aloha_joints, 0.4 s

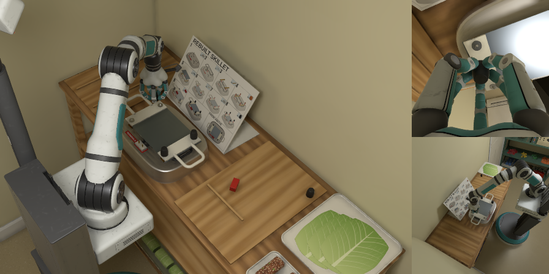R joints -40 42 83 0 55 -155, 531 402 165, 0 0 -100, -96 -27 0, 23, tips 0 -19 146, 19 -6 146, 12 17 146, -12 16 147, -18 -6 146. Torso joints 774. Base. Camera -269 -794 1556, 44 49 -75, 77 -64 4
[-0.705, 0.726, 1.456, -0.001, 0.960, -2.713, 0.15, 0.000, -0.019, 0.146, 0.019, -0.006, 0.146, 0.012, 0.017, 0.146, -0.012, 0.016, 0.147, -0.018, -0.006, 0.146, 0.774, 0.000, 0.000, 0.000]

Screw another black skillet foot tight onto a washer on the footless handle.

[-0.703, 0.744, 1.468, 0.003, 0.925, -2.712, 0.05, 0.000, -0.002, 0.136, -0.003, 0.001, 0.132, -0.002, -0.002, 0.133, 0.003, -0.003, 0.133, 0.002, 0.000, 0.134, 0.774, 0.000, 0.000, 0.000]
